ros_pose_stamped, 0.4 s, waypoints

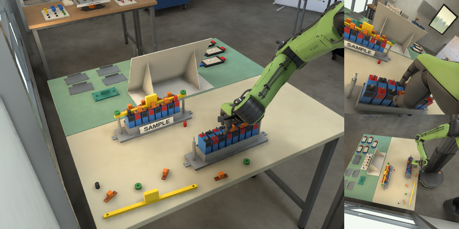R 194 -461 171, -1 -20 -98, -42 -89 18, 16, tips 15 25 125, 15 69 126, 7 43 74, -10 40 66. Base. Camera 775 186 879, -40 -69 -60, -85 52 -4
pose: {position: {x: 0.1944, y: -0.4609, z: 0.1714}, orientation: {x: 0.972, y: -0.212, z: 0.018, w: 0.098}}
gripper: {position: 0.0164}
thumb: {thumb_x: 0.0150, thumb_y: 0.0247, thumb_z: 0.1245}
index: {index_x: 0.0149, index_y: 0.0689, index_z: 0.1256}
middle: {middle_x: 0.0065, middle_y: 0.0433, middle_z: 0.0738}
ring: {ring_x: -0.0100, ring_y: 0.0401, ring_z: 0.0660}
base: {forward: 0.0000, left: 0.0000, turn_left: 0.000}

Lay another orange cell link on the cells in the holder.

pose: {position: {x: 0.1943, y: -0.4609, z: 0.1712}, orientation: {x: 0.972, y: -0.212, z: 0.018, w: 0.099}}
gripper: {position: 0.0168}
thumb: {thumb_x: 0.0152, thumb_y: 0.0255, thumb_z: 0.1247}
index: {index_x: 0.0148, index_y: 0.0677, index_z: 0.1257}
middle: {middle_x: 0.0062, middle_y: 0.0437, middle_z: 0.0738}
ring: {ring_x: -0.0099, ring_y: 0.0401, ring_z: 0.0661}
base: {forward: -0.0472, left: -0.0048, turn_left: 0.212}
